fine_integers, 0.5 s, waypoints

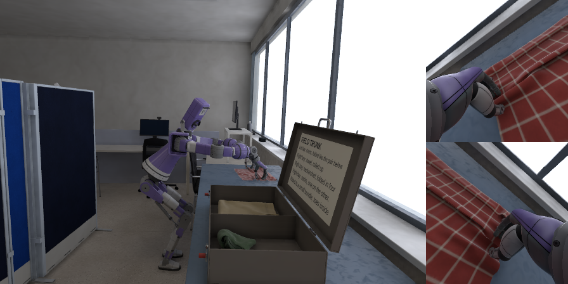R 693 -199 17, -12 -1 -99, 99 11 -12, 30, tips 15 25 124, 21 69 125, 4 71 125, -12 69 122. L 660 138 16, -3 -1 -100, -99 -11 3, 25, tips 15 -28 124, 21 -67 125, 4 -70 125, -12 -67 122. Base. Camera 307 -2294 543, 1 99 -12, 100 -1 3
69290,-19870,1730,-20331,-22827,1406,2968,1535,2541,12387,2091,6891,12497,384,7127,12475,-1230,6865,12190,65983,13752,1599,23258,-20751,-225,2498,1511,-2818,12391,2102,-6680,12513,408,-6951,12508,-1240,-6716,12179,0,0,0

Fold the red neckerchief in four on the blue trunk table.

69162,-19862,1408,-20915,-23491,-148,2030,1530,2975,12421,2090,6357,12510,386,6543,12484,-1230,6431,12191,66151,13804,1437,23515,-20975,176,1772,1518,-3052,12384,2102,-6366,12509,408,-6509,12509,-1239,-6370,12179,-1,-7,0
